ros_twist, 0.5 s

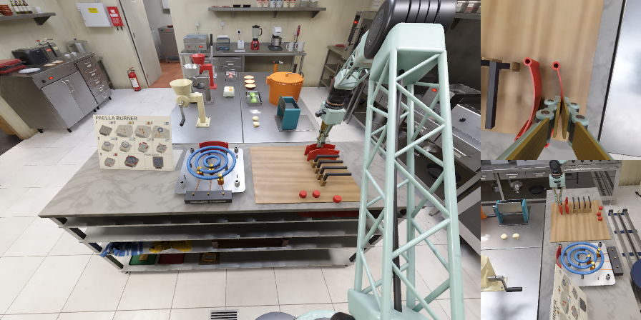R 924 -296 78, 0 0 -100, 100 1 0, 3. Camera 64 208 726, 74 -2 -67, -3 -100 0

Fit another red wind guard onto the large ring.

twist: {linear: {x: -0.001, y: 0.000, z: 0.092}, angular: {x: 0.00, y: 0.00, z: 0.00}}
gripper: {position: 0.000}
